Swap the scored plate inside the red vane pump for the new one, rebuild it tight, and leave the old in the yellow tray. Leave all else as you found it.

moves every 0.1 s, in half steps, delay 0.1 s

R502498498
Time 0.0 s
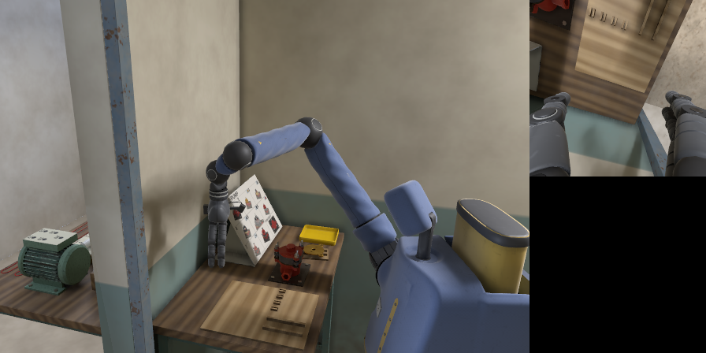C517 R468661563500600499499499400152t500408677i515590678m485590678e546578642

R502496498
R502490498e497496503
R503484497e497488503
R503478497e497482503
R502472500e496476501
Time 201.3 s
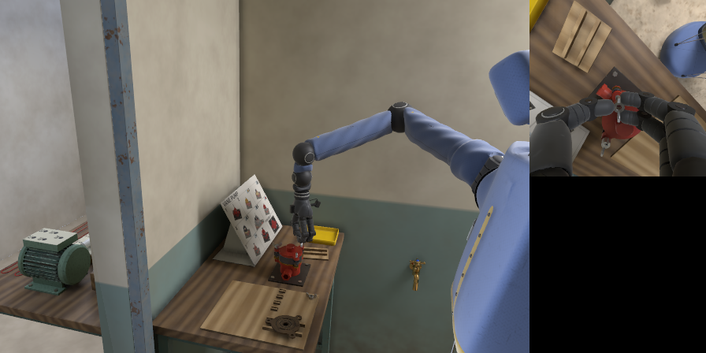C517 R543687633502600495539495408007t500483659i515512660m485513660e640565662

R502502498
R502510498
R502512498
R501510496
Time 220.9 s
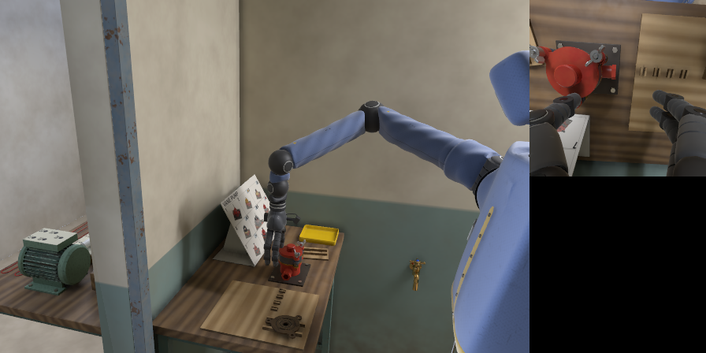C517 R514687605500600501473501404118t500427676i515568678m485568678e605563648

R453496530t500504500
R481496553t500502500
R516496556e530500518
R546496541t500498500e547498527
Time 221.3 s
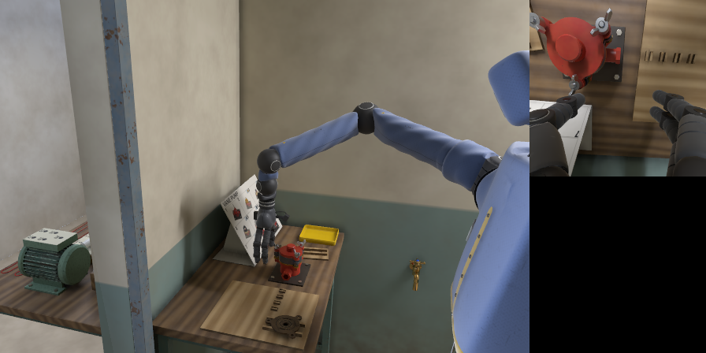C517 R509687615500600500473500404111t500435677i515568678m485568678e605563648

R559496508t500496500e547502527
R558498473t500495499e535504519
R534498448e505504503
R499498437e473506487
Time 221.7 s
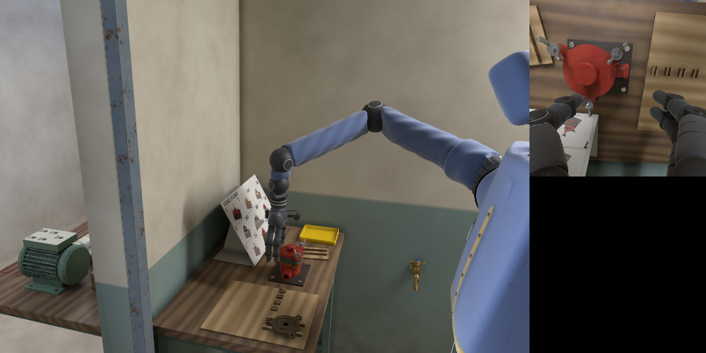C517 R519687611499600500473500404118t500427676i515568678m485568678e612563651

R467498450e454506477
R446498475t500504501e449504472
R446498507e463504479
R464498540t500504501e486506493
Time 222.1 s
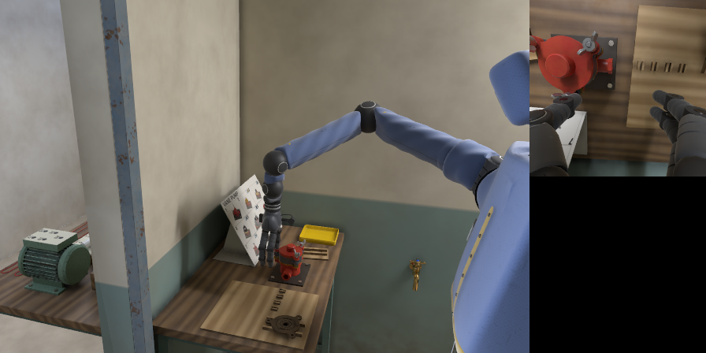C517 R510687606500600501472501404115t500431676i515568678m485568678e602563646

R490496551
R515496540
R519496521t500496500
R511498506t500494500
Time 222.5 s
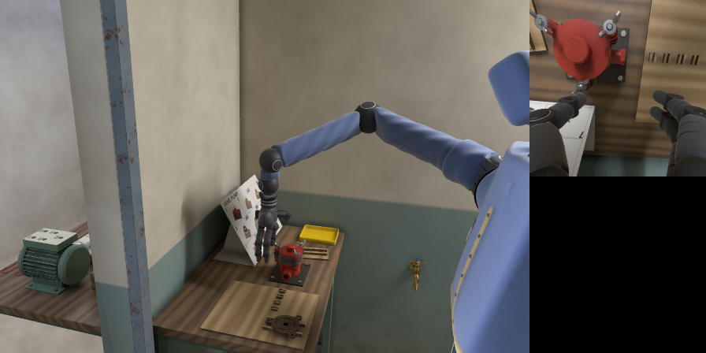C517 R510687615500600500473500404109t500436677i515568678m485568678e606563648

Rt500493499
Rt500492499
Rt500494499i500499500m500499500
R502490498t500505499i500491500m500491500
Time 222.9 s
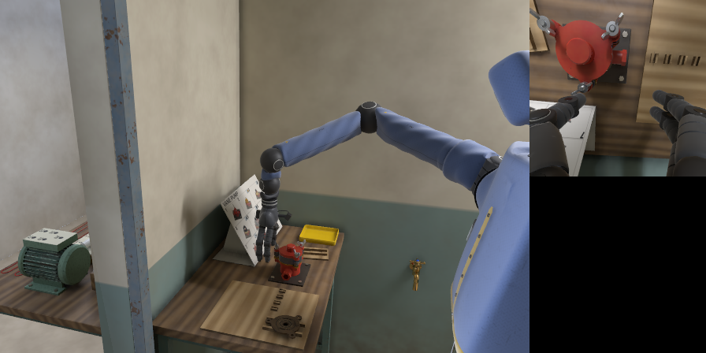C517 R510687615500600500473500404111t500435677i515568678m485568678e606563648

R494480491t500509499i500488500m500488500
R497466486500496500500i500488500m500488500
R512454489500488500500t500506500i500488500m500488500
R549460498500468500500t500504500i500495500m500495500e540474516
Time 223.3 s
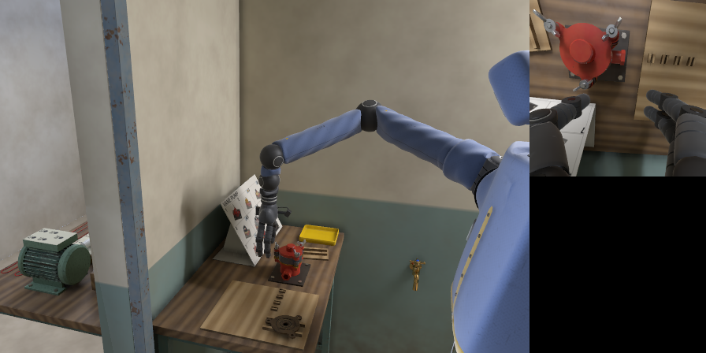C517 R510681614500600500477500403088t500443676i515554678m485554678e607560648

R591480507500444500500t500505500i500495500m500495500e575478533
R619494513500430500500t500506500i500496500m500496500
R626498516500426498500t500501500i500493500m500493500
R617498514500430498500t500512499i500486499m500486499
